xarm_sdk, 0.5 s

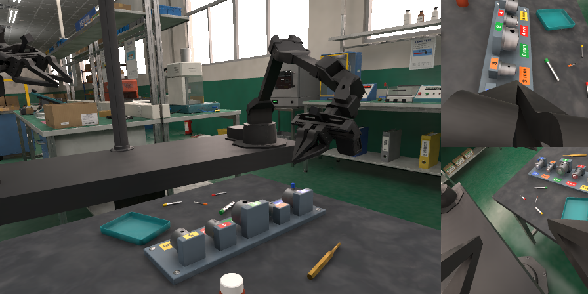R 219 -205 286, 32 76 -57, 87 -47 -14, 66. L 559 179 112, -3 -75 -66, -100 3 1, 0. Camera 989 -243 261, -85 49 -20, 51 86 -4
right.set_servo_cartesian([219.4, -204.6, 285.5, -166.0, -54.2, 50.3])
right.set_gripper_position(850)
left.set_servo_cartesian([559.3, 179.3, 111.7, 179.6, -48.5, -91.6])
left.set_gripper_position(0)

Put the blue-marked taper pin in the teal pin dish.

right.set_servo_cartesian([219.7, -204.8, 285.4, -166.1, -54.2, 50.4])
left.set_servo_cartesian([555.7, 184.1, 100.2, 179.5, -48.0, -84.7])
left.set_gripper_position(245)
